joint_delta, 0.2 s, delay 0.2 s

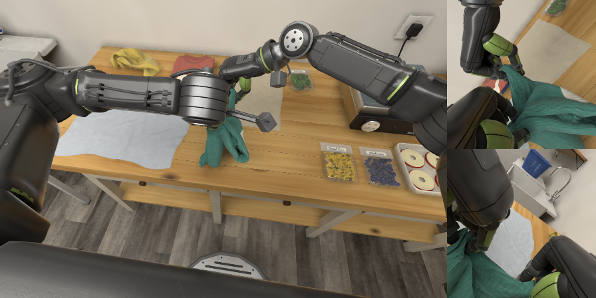R joints 83 21 -83 78 108 -49 -36, 538 61 1026, 3 20 -98, 13 97 21, 2, tips 14 25 123, 19 39 121, 6 45 63, -10 43 56, -22 42 51. L joints 81 30 -82 127 46 -106 80, 427 84 1023, 1 20 -98, -100 7 0, 0, tips 16 -51 122, 15 -69 125, 7 -45 63, -10 -43 56, -22 -41 51. Torso joints 470. Base. Head 8 56. Camera 107 10 1427, 54 8 -83, 14 -99 0

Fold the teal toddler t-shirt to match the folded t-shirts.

R499499501499501498496498t506542481i507470476m500500501r499499500l500500500 Lt505467477i507540482m500500500r500500500l501501501 E499500
